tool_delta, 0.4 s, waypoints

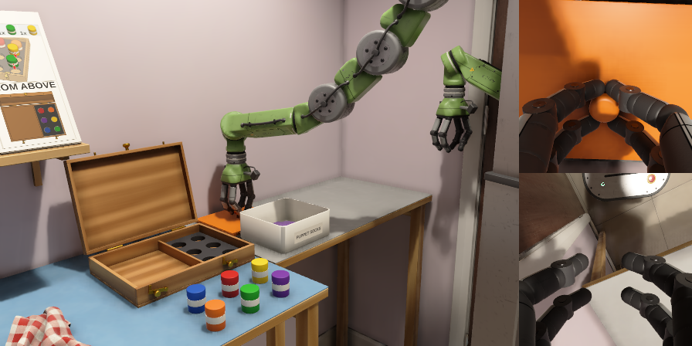R 577 272 1405, 0 100 0, -94 0 -33, 29, tips 18 -22 147, 18 22 146, -18 23 146, -18 -22 146. L -75 439 1339, 0 100 0, -72 1 -69, 0, tips 19 7 147, 18 -8 148, -18 -13 147, -18 10 147. Base. Camera 473, -1 24 97, 100 3 0

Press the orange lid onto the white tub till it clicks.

Rt500500500i500500500m500500500r500500500 L500500497t500486492i500522488m500524490r500478489
